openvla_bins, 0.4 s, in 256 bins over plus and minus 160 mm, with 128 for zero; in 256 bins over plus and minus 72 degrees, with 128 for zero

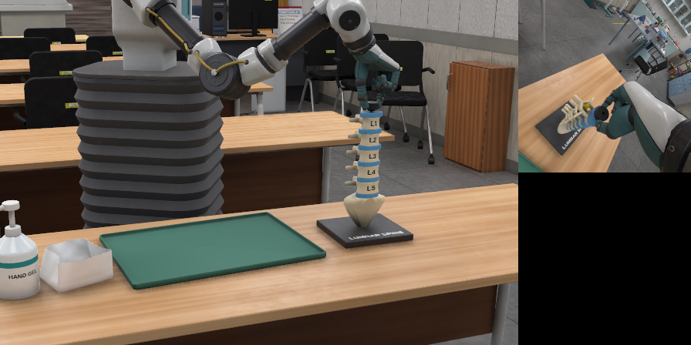R 248 -153 1591, -1 97 25, 79 -15 59, 14, tips 15 27 124, 16 67 125, 7 43 71, -10 40 64, -21 39 58. Base. Camera 575, 1 -97 -26

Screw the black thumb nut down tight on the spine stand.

128 128 128 127 209 150 0 129 133 127 129 124 126 128 128 124 128 128 125 128 129 127 128 128 128
